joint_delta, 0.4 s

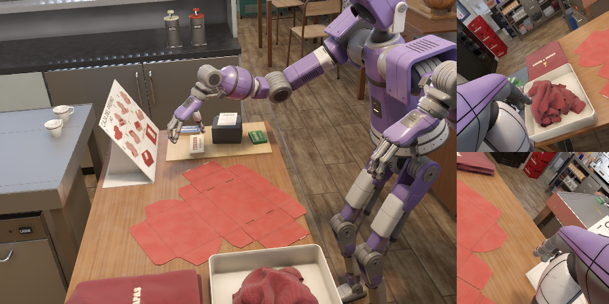R joints 71 15 -16 68 24 -79 -5, 673 -198 1006, 3 -5 -100, 97 25 2, 96, tips 15 -12 123, 21 106 124, 4 106 125, -13 107 122. L joints 8 69 59 114 80 -104 6, 334 477 1192, 0 0 -100, -100 0 0, 96, tips 15 12 123, 21 -106 124, 4 -106 125, -13 -107 122. Torso joints 486. Base. Camera 934 1181 1764, -24 -82 -52, -95 31 -6

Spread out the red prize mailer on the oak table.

R527458525463450430462500t500500500i500500500m500500500r500500500 L501501502500502499501500 T499 B500500500
